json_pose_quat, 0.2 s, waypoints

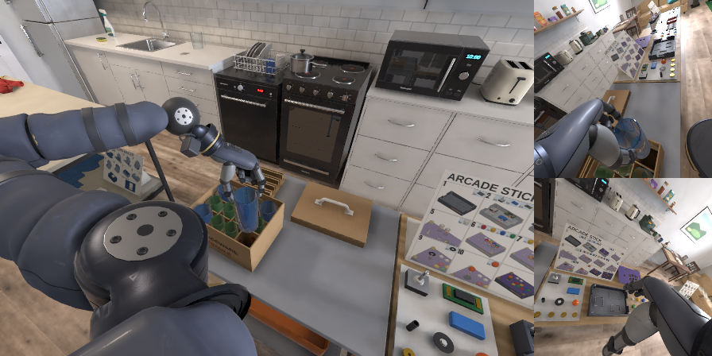R 450 -217 1270, 0 0 -100, 100 0 0, 96, tips 15 -12 123, 21 106 124, 4 106 125, -13 107 122, -28 104 102. L 275 401 1084, -7 -19 -98, -93 38 -1, 33, tips 15 -13 124, 15 -78 125, 6 -45 63, -10 -42 56, -22 -42 51. Base. Head 54 42. Camera 98 68 1475, 43 60 -67, 81 -58 0
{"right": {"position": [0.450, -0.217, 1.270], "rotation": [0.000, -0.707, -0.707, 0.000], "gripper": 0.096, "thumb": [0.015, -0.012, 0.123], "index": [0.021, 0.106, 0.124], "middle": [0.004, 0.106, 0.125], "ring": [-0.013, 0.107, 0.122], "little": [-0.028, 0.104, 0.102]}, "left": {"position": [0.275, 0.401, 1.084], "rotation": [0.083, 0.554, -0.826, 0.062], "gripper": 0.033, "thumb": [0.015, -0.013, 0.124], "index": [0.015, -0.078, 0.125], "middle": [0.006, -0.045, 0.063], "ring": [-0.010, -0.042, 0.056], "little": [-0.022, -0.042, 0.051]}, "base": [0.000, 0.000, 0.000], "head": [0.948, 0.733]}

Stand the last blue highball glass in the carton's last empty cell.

{"right": {"position": [0.451, -0.217, 1.270]}, "left": {"position": [0.269, 0.407, 1.068], "rotation": [0.084, 0.557, -0.824, 0.060], "gripper": 0.018, "thumb": [0.016, -0.031, 0.122], "index": [0.017, -0.061, 0.123], "middle": [0.007, -0.045, 0.063], "little": [-0.021, -0.041, 0.052]}, "head": [0.946, 0.733]}
